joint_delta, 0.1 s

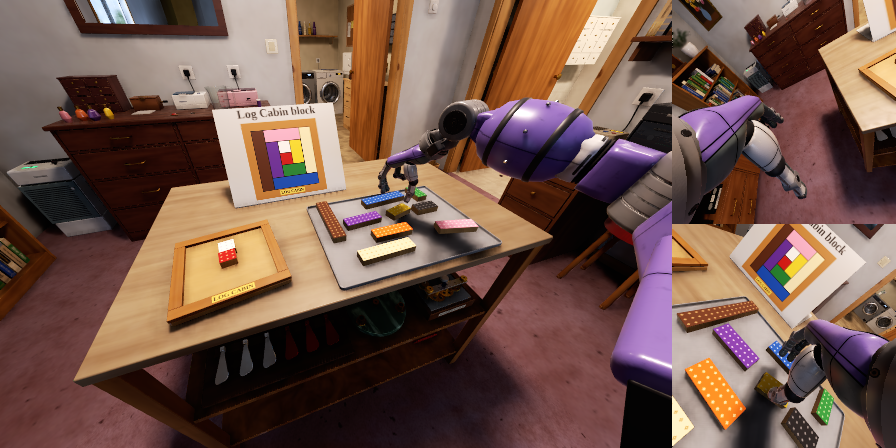R joints 100 86 -57 91 91 -59 -3, 534 -484 80, 1 1 -100, 99 11 1, 53, tips 15 12 124, 24 81 125, 6 81 125, -10 40 66. L joints 114 79 -36 115 85 -98 32, 462 353 246, 0 0 -100, -100 0 0, 96, tips 15 12 123, 21 -106 124, 4 -106 125, -12 -107 122. Torso joints 261. Base. Head -35 37. Camera 199 -50 376, 65 -46 -61, -58 -81 0

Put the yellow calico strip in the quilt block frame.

R486515495497470517551499t500500500i500500500m500500500r500500500 L500500500500499499500500 B500500500
